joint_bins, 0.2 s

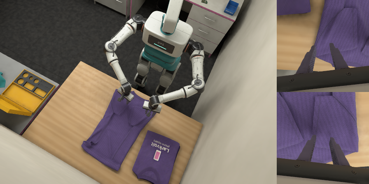R joints 90 14 -110 73 -85 71 -109, 524 -72 854, 0 0 -100, -23 -97 0, 41. L joints 96 26 -110 77 -80 74 -119, 541 153 909, 0 0 -100, 20 -98 0, 41. Torso joints 395. Base. Camera 1095 210 2456, -39 -13 -91, -47 88 8

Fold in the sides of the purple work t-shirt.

122 126 126 126 124 123 129 82 128 128 128 128 128 128 128 83 128 128 128 128
